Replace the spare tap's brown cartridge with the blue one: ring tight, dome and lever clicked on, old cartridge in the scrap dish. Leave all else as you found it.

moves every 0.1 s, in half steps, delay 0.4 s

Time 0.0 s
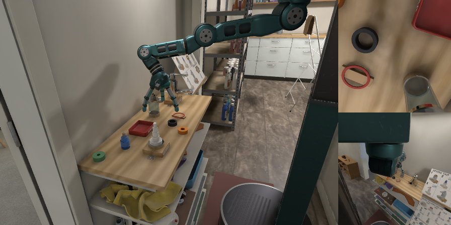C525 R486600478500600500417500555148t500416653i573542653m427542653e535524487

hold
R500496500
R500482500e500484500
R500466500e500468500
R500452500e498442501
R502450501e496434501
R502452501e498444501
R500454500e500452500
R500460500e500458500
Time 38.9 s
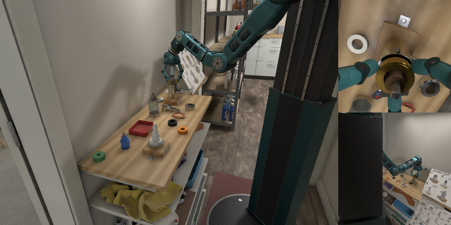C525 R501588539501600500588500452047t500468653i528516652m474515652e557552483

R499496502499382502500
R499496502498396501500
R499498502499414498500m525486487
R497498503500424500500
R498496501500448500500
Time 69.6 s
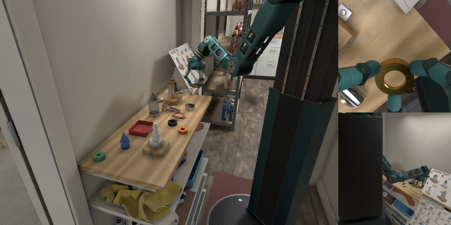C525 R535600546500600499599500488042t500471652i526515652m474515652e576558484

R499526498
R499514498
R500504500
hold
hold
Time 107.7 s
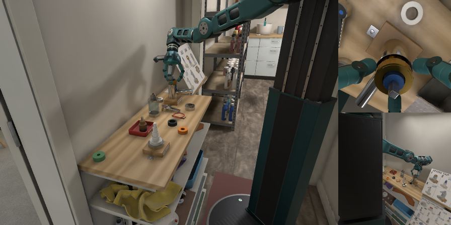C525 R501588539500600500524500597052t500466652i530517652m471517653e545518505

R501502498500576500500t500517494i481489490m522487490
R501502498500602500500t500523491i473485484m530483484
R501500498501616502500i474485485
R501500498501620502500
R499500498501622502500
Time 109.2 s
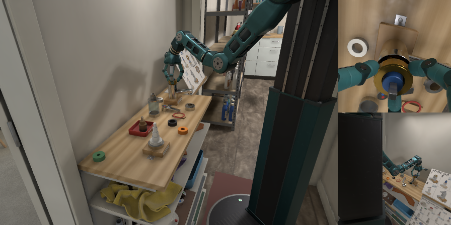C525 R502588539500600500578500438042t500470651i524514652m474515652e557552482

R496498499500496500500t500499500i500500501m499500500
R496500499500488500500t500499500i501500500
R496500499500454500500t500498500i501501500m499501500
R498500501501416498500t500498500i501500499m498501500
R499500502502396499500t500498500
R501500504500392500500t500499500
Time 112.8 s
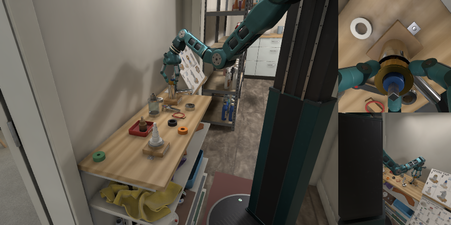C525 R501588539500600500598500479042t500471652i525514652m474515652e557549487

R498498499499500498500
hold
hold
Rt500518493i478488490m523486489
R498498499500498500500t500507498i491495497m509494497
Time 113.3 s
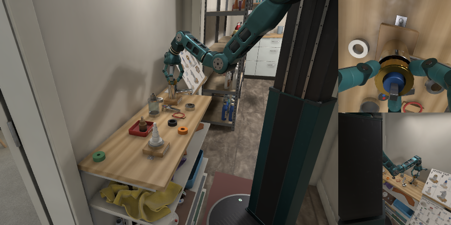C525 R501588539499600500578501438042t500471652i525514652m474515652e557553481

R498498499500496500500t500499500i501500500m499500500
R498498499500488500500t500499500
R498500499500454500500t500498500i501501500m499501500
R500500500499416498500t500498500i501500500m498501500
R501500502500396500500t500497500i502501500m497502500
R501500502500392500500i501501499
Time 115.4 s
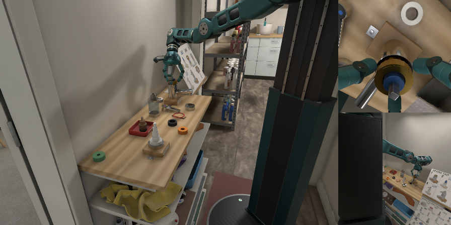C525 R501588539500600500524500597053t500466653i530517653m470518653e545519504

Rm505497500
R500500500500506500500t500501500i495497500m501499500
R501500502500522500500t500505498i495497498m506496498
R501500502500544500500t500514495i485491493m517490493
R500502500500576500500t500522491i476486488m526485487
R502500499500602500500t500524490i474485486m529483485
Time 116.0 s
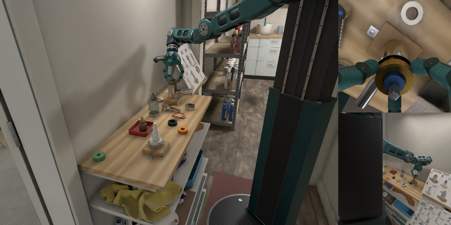C525 R501588539500600500525500597046t500469653i527516653m472516653e545520504

R502500499501616502500
R502500499500620500500m528484485
R502500499500622500500
R501500498500622500500
R501500498502622499500
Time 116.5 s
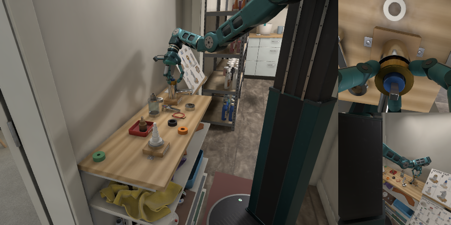C525 R501588539501600500570499571042t500471652i525514652m473515653e552535498

R499498498502616499500
R499498498502578501500
hold
hold
R498498499499500498500
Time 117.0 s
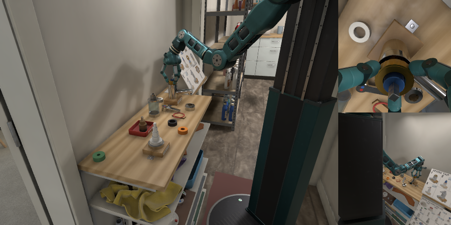C525 R501588539500600500595500468042t500471652i525514652m474515652e557551485

hold
hold
Rt500518493i479488490m523486489
R499498498500498500500t500507498i491495497m509495497
R499498498500496500500t500499500i501500500m499500500
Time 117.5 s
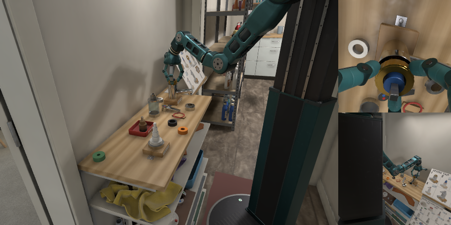C525 R501588539500600500578500438042t500471652i525514652m474515652e557552481

R499498498500490500500t500499500
R499500498500454500500t500498500i501501500m499501500
R500500500499416498500t500498500i501501500m498501500
R501500502500396500500t500497500i502501500m497502500
R501500502500392500500t500498499i502501499
R501500502500392500500
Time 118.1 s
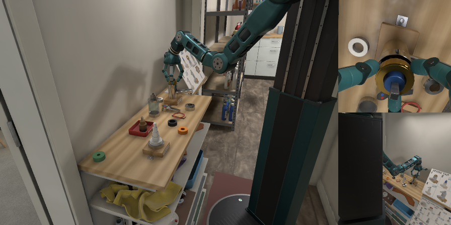C525 R501588539500600500583500444047t500469653i528516653m472516653e557552482

R498500501498394501500t500499500
R498500501498394501500i501500500
R501498502500396500500
R501498502500406500500i500500501m501500500
R500498500500418500500
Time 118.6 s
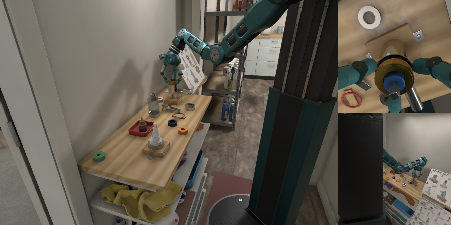C525 R501588539501600501594499535052t500466652i530517652m469518653e556545491

R499500498500432500500
R499500498498460501500
hold
hold
hold
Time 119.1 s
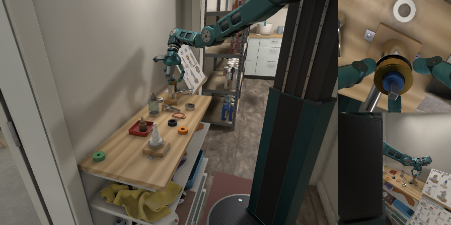C525 R501588539500600501535499594053t500465653i530517653m470518653e548527502

Rt500504500i497498500m504498500
R500500500502502499500t500505500i495497500m505497500
Rt500505500
R500500500500506500500t500501500i495497500m501499500
R500500500500522500500t500505499i494497498m506496498
R500500500500544500500t500513495i484491493m517490492
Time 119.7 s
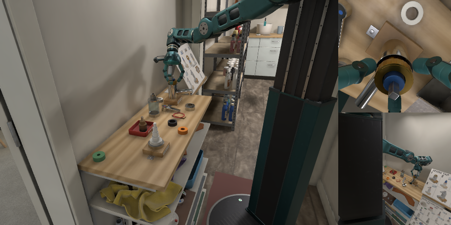C525 R501588539500600500524500597052t500466653i530517653m470517653e545519505

R500500500500576500500t500522491i476486487m527485486
R500500500500602500500t500523490i473485485m528483484
R500500500501616502500m528484485
R502500499501620502500t500521491
R500498500500622500500
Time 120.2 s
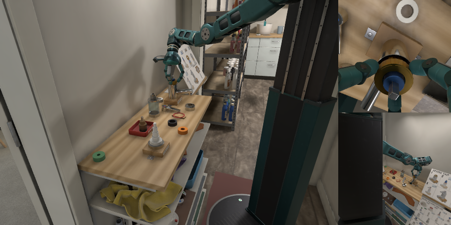C525 R501588539500600500540499592044t500469653i526515653m473515653e547526502

R499498498500622500500
R499498498500622500500
R499498498501616502500
R498498499502576501500
R498498499502530499500
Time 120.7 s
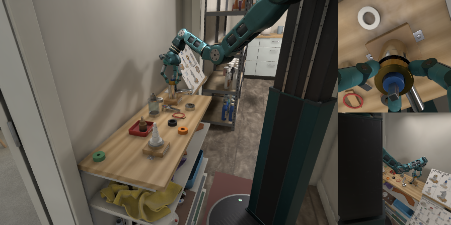C525 R501589539500600500597500523042t500470652i525514652m474515652e556546490

hold
hold
Rt500517493i478488489m523487489
Rt500507498i491495497m509495497
R498498499500496500500t500499500i501500500m499500500
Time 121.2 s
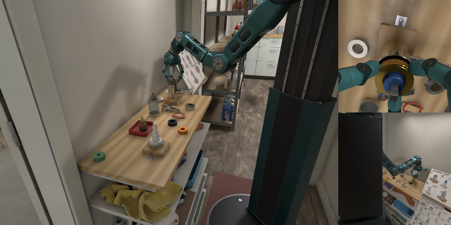C525 R501589539500600500578501438042t500471652i525514652m474515652e557552481

R498498499500488500500t500499500
R498500501499454498500t500498500i501501500m499501500
R500500500499414498500t500498500i501500500m498501500
R500500500500396500500t500497500i501501500
R500500500498392501500t500498500
R501500502498392501500t500499500
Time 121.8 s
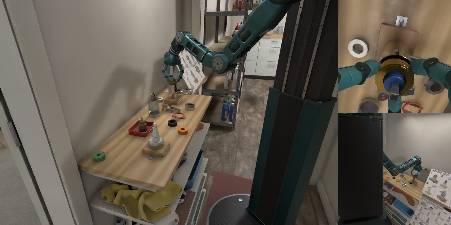C525 R501588539499600501580501440046t500469652i527516653m472516653e557552481

R501500502500392500500t500501500
R500500500500392500500t500500499i501501500
R500498500500396500500t500499500
R500498500498408501500
R498498501498420501500
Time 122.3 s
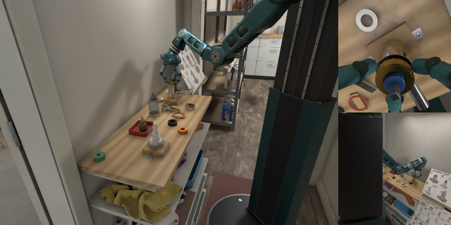C525 R501588539500600500597499525051t500466652i529517653m471517653e556545491

R498498501500432500500
R499500498500458500500m499500500
R501500498
hold
hold
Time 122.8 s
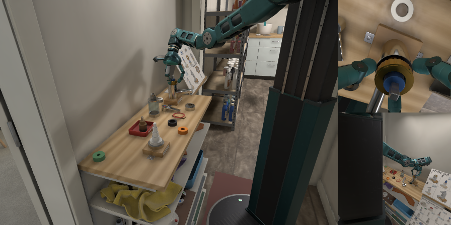C525 R501588539500600500548500588052t500465652i530517653m470517653e548526502

R500500500t500502500i497498500m503498500
R500500500500502500500t500504500i495497500m505497500
Rt500504500
R500500500500506500500t500504501i495497500m502499500
R500500500500522500500t500503499i494497498m506497498
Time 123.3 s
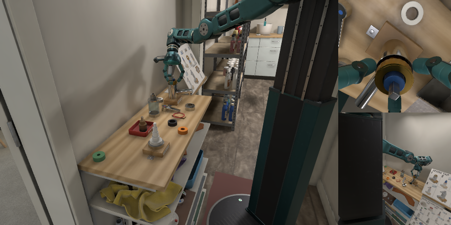C525 R501588539500600500524500597053t500465652i530517653m470517653e545519504

R500502500500544500500t500511496i484491493m516491493
R500502500500576500500t500519492i475486487m526485487
R500500500500602500500t500521491i473484485m528484485
R502500499500616500500
R499500498500620500500
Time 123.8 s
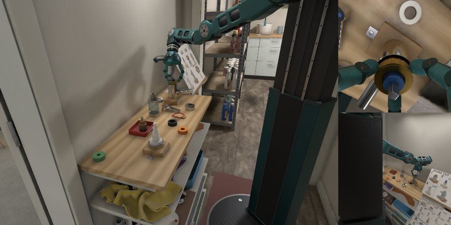C525 R501588539500600500531500595046t500468653i526515653m472516653e546522503

R499500498500622500500
R499500498500622500500
R499500498500622500500
R499500498502616499500
R498498499502578501500
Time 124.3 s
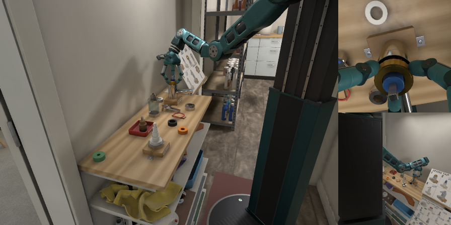C525 R501589539501600500594499534042t500470652i525514652m474515652e555543493

hold
hold
hold
Rt500511496i484491493m516491493
Rt500501500i498499500m502499500
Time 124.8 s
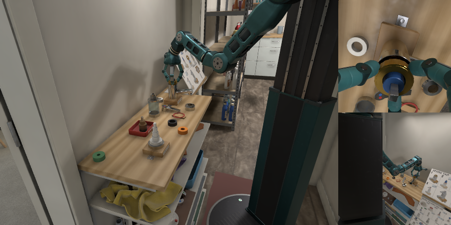C525 R501589539500600500580500440042t500470652i525514652m474515652e557552482

R498498499499496498500t500499500i501500500m499500500
R498500499499488498500t500498500i501501500m499501500
R498500501499454498500t500498499i501501499m499501499
R500500500500416500500t500498500m498501500
R501500502500396500500
R501500502500392500500t500501500
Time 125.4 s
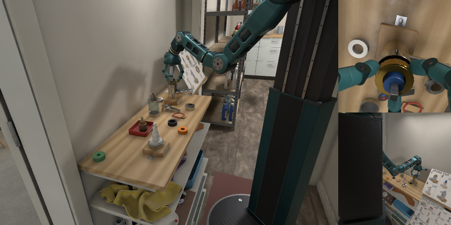C525 R501588539499600500578501438045t500469652i526515653m473516653e557552481

R501500502498392501500t500501500
R500500500498392501500
R500500500500394500500t500499500i502501500
R500498500500396500500
R498498501498408501500
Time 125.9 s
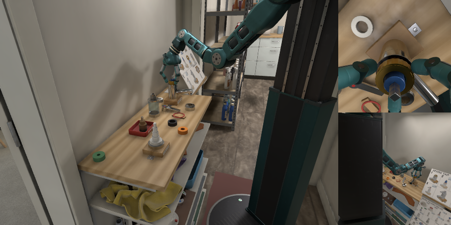C525 R501588539501600501600499505049t500467652i528516652m471517652e557548489

R498498501498420501500
R500500500500432500500t500499501
R500500500500458500500
R499500498
R501498498500498500500
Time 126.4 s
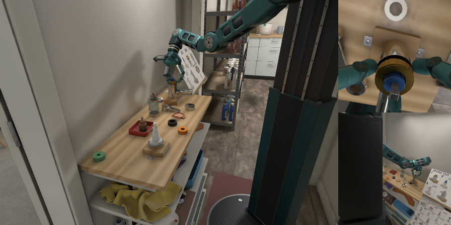C525 R501589539500600500554500584051t500467652i529517652m471517653e549531500

R501500498
hold
hold
Rt500503500i498499500m503499500
R500500500500502500500t500506500i496498500m504497500
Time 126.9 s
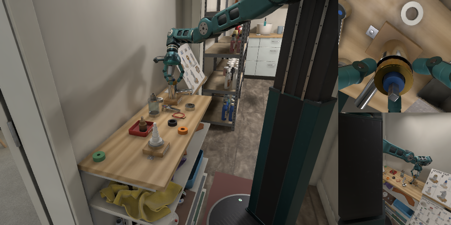C525 R501588539500600500524500597052t500466653i530517652m471517653e545519504

hold
R500500500500506500500t500501500i496498501m500500499
R500500500500524500500i499500500m500500499
R500500500500544500500t500510497i491495497m511493496
R500500500500576500500t500519493i481489491m522487491
R501500502500602500500t500525490i473485486m529483486
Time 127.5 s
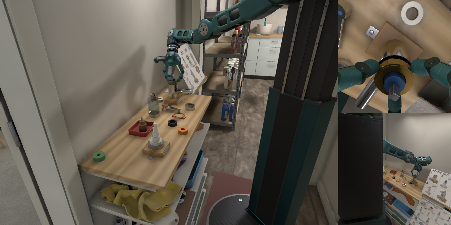C525 R501589539500600500525500597046t500469653i527516652m472516653e545519504

R502500499500616500500
R500500500500620500500t500523490m527484486
R500500500500620500500m526485487
R500500500502622499500
R499500498502622499500
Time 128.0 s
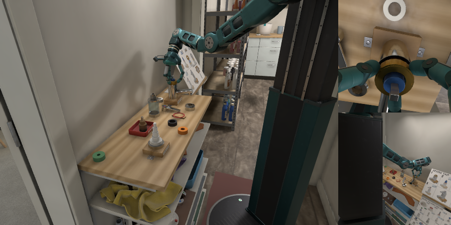C525 R501589539500600500571500571043t500470653i525515652m474515652e552535498

R499500498502616501500
R498498499501576502500
R498498501500530500500
hold
hold
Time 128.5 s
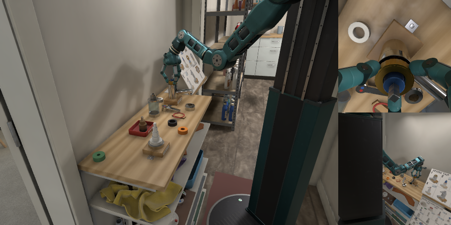C525 R501589539501600500598499478042t500471652i525515652m474515652e557551485

Rt500518493i479488490m521487490
R500498500500496500500t500507498i492495497m509495497
Rt500499500i501500500m499500500
R498500501500490500500t500499500
R499500498499454498500t500498500i501501500m499501500
R499500498499414498500t500498500i501501500m499501500
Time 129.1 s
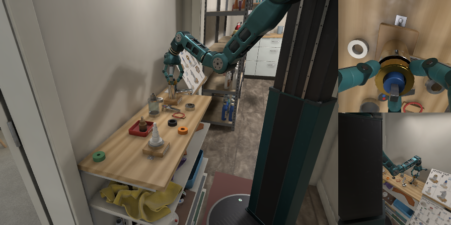C525 R501589539500600500578500437042t500471652i525515652m474515652e557552481

R500500500500396500500t500497500i502501500m498501500
R501500502498392501500
R501500502498392501500
R500500500500392500500
R500500500500394500500
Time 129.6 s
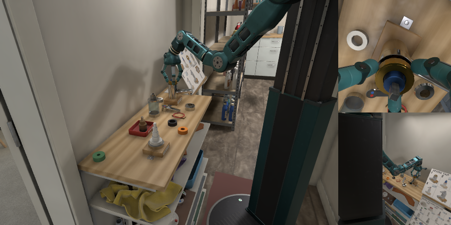C525 R501589539501600501590500457047t500468653i528516652m472516652e557551484

R498498501498396501500
R498498501498408501500
R498498501500422500500
R500500500500434500500
R500498500500458500500i501500500
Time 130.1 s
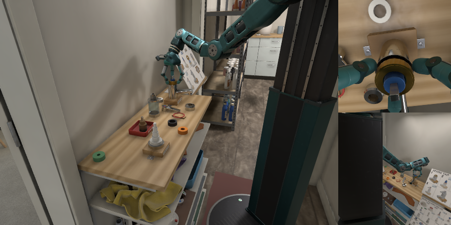C525 R501589539501600501580499560052t500466653i530517652m470517652e553539496

R501498498500482500500
hold
hold
R500500500500502500500t500503500i498499500m502499500
R498500501500504500500t500506500i496497500m504498500
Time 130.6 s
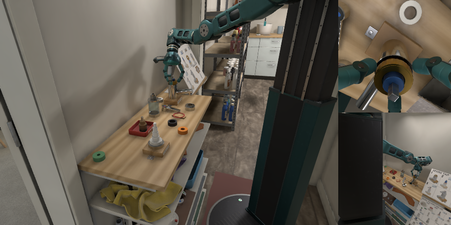C525 R501589539500600500525500597052t500466653i530517652m470517652e545520504

hold
R500500500500506500500t500501500i496497500m504498500
R501500502500522500500i499499500m499500500
R501502502500544500500t500510496i490494496m511494496
R500502500500576500500t500520493i481489491m520488491
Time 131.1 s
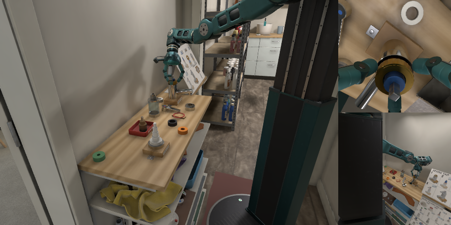C525 R501589539500600500525500597049t500468653i529517653m472516652e545520504

R502500499500602500500t500526489i474485486m528484485
R502500499501616502500m527484486
R500500500501620502500
R500500500500622500500
R499500498500622500500
